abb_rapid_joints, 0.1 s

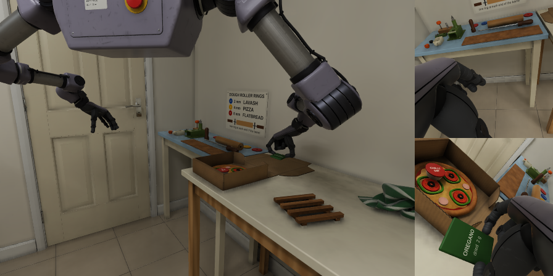R joints -7 42 101 70 -67 -51, 408 -397 99, 0 0 -100, 60 80 0, 25, tips 15 19 108, 23 73 109, 5 45 65, -12 43 58, -28 40 52. L joints -19 64 111 83 -45 -6, 399 400 175, -12 -33 -94, -94 35 0, 96, tips 15 12 123, 26 -105 124, 5 -106 125, -16 -106 122, -40 -102 103. Torso joints 571. Base. Camera -530 -288 370, 96 20 -22, 21 -98 2
T_ROB_R: MoveAbsJ [-6.6,42.3,101.1,69.9,-66.8,-51.1], vmax, fine, tool0;
T_ROB_R: g_MoveTo 24.6;
T_ROB_R: Set_thumb [14.9,19.3,108.1];
T_ROB_R: Set_index [23.3,73.3,109.2];
T_ROB_R: Set_middle [5.0,44.6,64.8];
T_ROB_R: Set_ring [-11.7,42.6,57.6];
T_ROB_R: Set_little [-27.6,39.5,51.8];
T_ROB_L: MoveAbsJ [-18.8,63.8,111.0,83.4,-45.4,-5.9], vmax, fine, tool0;
T_ROB_L: g_MoveTo 96.0;
T_ROB_L: Set_thumb [15.3,12.3,123.0];
T_ROB_L: Set_index [25.9,-105.5,124.4];
T_ROB_L: Set_middle [5.0,-106.2,125.3];
T_ROB_L: Set_ring [-16.1,-106.3,121.7];
T_ROB_L: Set_little [-39.7,-102.0,103.2];
Set_torso [571.1];
Set_base [0.0,0.0,0.0];

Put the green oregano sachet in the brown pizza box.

T_ROB_R: MoveAbsJ [-5.5,38.5,102.6,66.0,-69.3,-49.9], vmax, fine, tool0;
T_ROB_R: g_MoveTo 10.0;
T_ROB_R: Set_thumb [15.3,22.9,107.2];
T_ROB_R: Set_index [23.4,70.0,108.5];
T_ROB_R: Set_ring [-11.6,42.7,57.6];
T_ROB_R: Set_little [-27.4,39.6,51.7];
T_ROB_L: MoveAbsJ [-18.9,64.2,110.9,83.8,-45.2,-6.1], vmax, fine, tool0;
T_ROB_L: Set_thumb [15.1,12.4,123.2];
T_ROB_L: Set_index [25.9,-105.4,124.4];
Set_base [0.1,0.0,0.0];
